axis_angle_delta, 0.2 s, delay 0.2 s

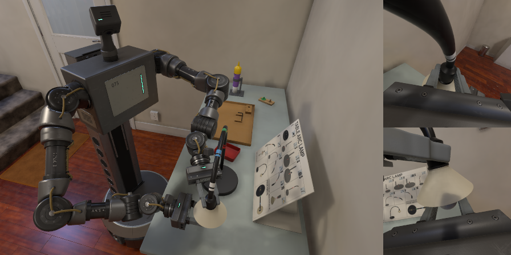R 684 -182 180, 93 37 1, 37 -93 0, 44. L 683 -186 266, 71 -63 -31, -67 -74 -4, 32. Base. Camera 858 -532 863, -46 64 -62, 81 59 0

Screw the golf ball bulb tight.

right position: -0.1 0.0 -0.1; rotation: 0.00 0.01 1.00 41.0; gripper: 4.3
left position: -0.1 0.0 -0.1; rotation: 0.57 0.82 -0.02 0.6; gripper: 0.0
base: 0.0 0.0 0.0
